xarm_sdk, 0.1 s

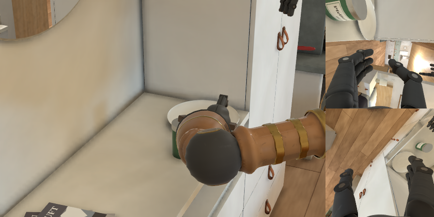R 665 33 1277, 0 0 -100, 0 100 0, 126, tips 0 -75 145, 23 74 147, 0 74 147, -23 74 147. L 568 345 1029, 77 -56 -30, 20 -24 95, 36, tips 0 30 145, 23 -23 147, 0 -23 147, -23 -23 147. Camera -624 941 1732, 84 -30 -46, -34 -94 -2
right.set_servo_cartesian([665.3, 33.3, 1276.9, -180.0, -0.1, -180.0])
right.set_gripper_position(850)
right.move_thumb(0.0, -75.3, 145.1)
right.move_index(23.0, 73.6, 146.7)
right.move_middle(0.0, 73.6, 146.7)
right.move_ring(-23.0, 73.6, 146.7)
left.set_servo_cartesian([567.6, 344.7, 1028.8, 107.8, -4.4, 52.4])
left.set_gripper_position(242)
left.move_thumb(0.0, 30.1, 145.2)
left.move_index(23.0, -23.4, 146.8)
left.move_middle(0.0, -23.4, 146.8)
left.move_ring(-23.0, -23.4, 146.8)

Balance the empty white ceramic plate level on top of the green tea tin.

right.set_servo_cartesian([665.8, 32.9, 1277.4, -180.0, 0.0, -180.0])
left.set_servo_cartesian([567.6, 339.2, 1020.8, 104.4, -2.9, 60.6])
left.set_gripper_position(165)
left.move_thumb(0.0, 19.1, 143.2)
left.move_index(23.0, -19.4, 145.8)
left.move_middle(0.0, -19.4, 145.8)
left.move_ring(-23.0, -19.4, 145.8)
